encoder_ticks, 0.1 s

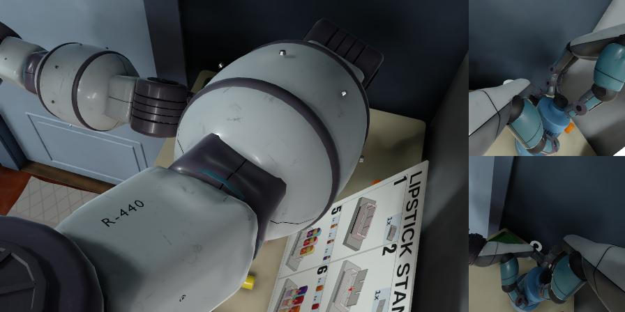R joints 103 31 -110 86 105 -35 -22, 750 -3 167, 0 0 -100, 38 92 -1, 35, tips 21 30 154, 34 86 154, 9 86 154. L joints 28 13 -37 102 -29 -60 122, 745 -1 93, 68 -51 -53, -60 -80 -1, 73, tips 22 -12 153, 34 -105 155, 9 -105 154. Torso joints 540. Base. Camera 565 -497 785, 8 57 -82, 99 -13 0
3220,2406,801,3023,3246,1648,1795,35,21,30,154,34,86,154,9,86,154,2369,2194,1625,3208,1722,1370,3433,73,22,-12,153,34,-105,155,9,-105,154,540,0,0,2048

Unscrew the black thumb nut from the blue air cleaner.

3293,2394,693,3071,3131,1741,2064,35,21,30,153,34,86,154,9,86,154,2370,2193,1625,3208,1721,1369,3432,58,21,-33,151,33,-95,154,9,-93,152,539,0,0,2048
